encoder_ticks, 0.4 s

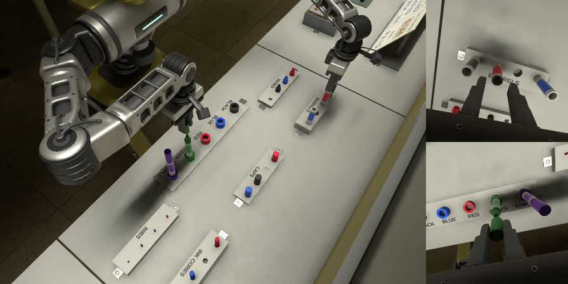R joints 100 39 -95 133 -83 86 -86, 293 -106 184, 0 0 -100, 0 -100 0, 18. L joints 95 47 -105 72 -83 80 -152, 535 331 129, 0 0 -100, 7 -100 0, 34. Torso joints 366. Base. Camera 667 -479 906, -33 43 -84, 80 60 0
3185,2490,971,3561,1102,3027,1065,18,3126,2585,857,2864,1101,2962,314,34,366,0,0,2048

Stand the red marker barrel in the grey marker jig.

3171,2483,930,3561,1060,2997,1070,12,3101,2580,852,2858,1093,2934,314,34,365,0,0,2048
